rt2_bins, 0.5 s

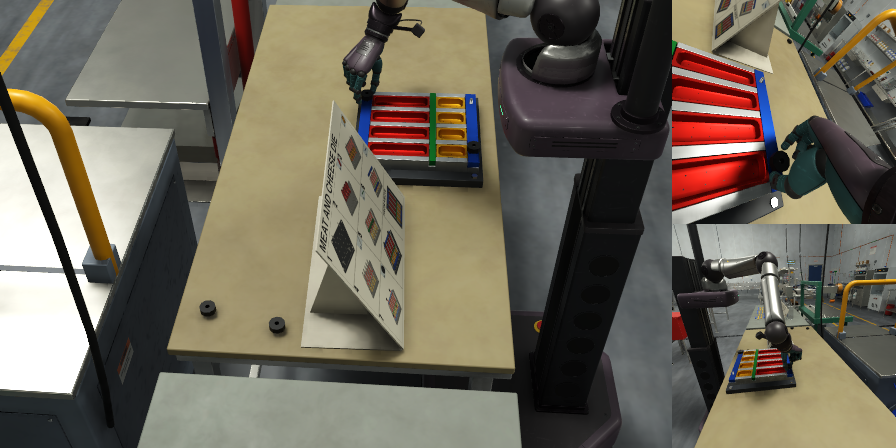R 430 -349 922, 1 1 -100, 59 81 1, 23, tips 15 20 124, 15 73 125, 6 43 74, -10 40 63, -22 40 57. Base. Camera 324 1269 2058, 9 -71 -70, -100 -9 -3

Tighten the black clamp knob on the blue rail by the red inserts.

0 129 148 128 128 128 128 212 128 130 128 128 128 128 128 128 128 128 128 130 128 128 128 128 128 128
